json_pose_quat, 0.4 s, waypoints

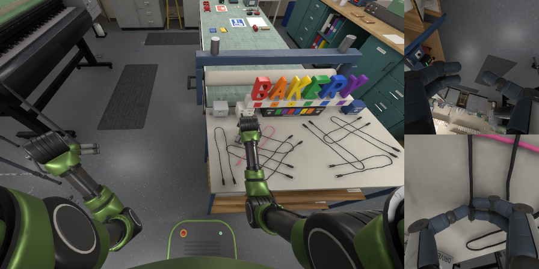R 595 -218 3, 4 8 -100, -89 46 1, 5, tips 0 -12 128, 12 10 130, -12 10 130. L 426 482 164, 48 -11 -87, -11 98 -19, 31, tips 0 25 130, 12 -24 131, -12 -24 131. Base. Head 0 55. Camera 105 1 750, 57 0 -82, 0 -100 0
{"right": {"position": [0.595, -0.218, 0.003], "rotation": [0.037, -0.519, 0.853, 0.025], "gripper": 0.005, "thumb": [0.000, -0.012, 0.128], "index": [0.012, 0.010, 0.130], "middle": [-0.012, 0.010, 0.130]}, "left": {"position": [0.426, 0.482, 0.164], "rotation": [0.243, -0.076, 0.964, -0.078], "gripper": 0.031, "thumb": [0.000, 0.025, 0.130], "index": [0.012, -0.024, 0.131], "middle": [-0.012, -0.024, 0.131]}, "base": [0.000, 0.000, 0.000], "head": [-0.001, 0.960]}

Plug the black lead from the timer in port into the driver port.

{"right": {"position": [0.595, -0.217, 0.005], "gripper": 0.000, "thumb": [0.000, -0.008, 0.126], "index": [0.012, 0.007, 0.129], "middle": [-0.012, 0.007, 0.129]}, "left": {"position": [0.425, 0.483, 0.164], "gripper": 0.032, "thumb": [0.000, 0.025, 0.129], "index": [0.012, -0.024, 0.130], "middle": [-0.012, -0.024, 0.130]}}
